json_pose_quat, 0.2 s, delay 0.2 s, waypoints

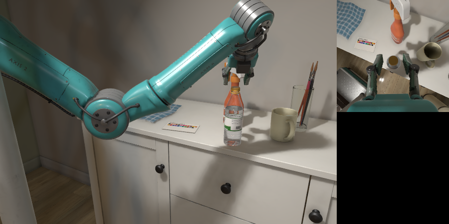R 902 -395 214, 54 40 -74, 60 -80 0, 48. Camera 199 -764 388, 69 64 -33, 67 -74 -3
{"arm": {"position": [0.902, -0.395, 0.214], "rotation": [0.113, -0.886, -0.294, -0.340], "gripper": 0.048}}

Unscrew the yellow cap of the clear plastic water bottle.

{"arm": {"position": [0.902, -0.395, 0.211], "rotation": [0.106, -0.892, -0.274, -0.342]}}
